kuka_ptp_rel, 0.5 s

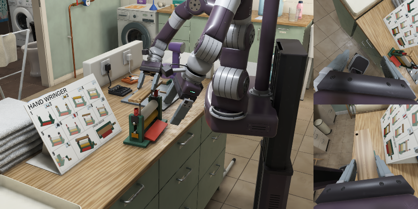R joints 16 0 66 78 -123 -58 -137, 422 -128 228, 13 70 -71, 98 -18 0, 55. L joints 70 -9 0 141 36 49 110, 232 368 359, 44 -8 -89, 36 -90 26, 94. Torso joints 852. Base. Camera 80 1403 836, 17 -90 -40, -98 -19 0

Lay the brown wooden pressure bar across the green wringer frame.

R: PTP_REL {A1 0.06, A2 1.78, A3 1.06, A4 -1.20, A5 1.23, A6 0.87, A7 -2.13}
R: GRIP(45.2)
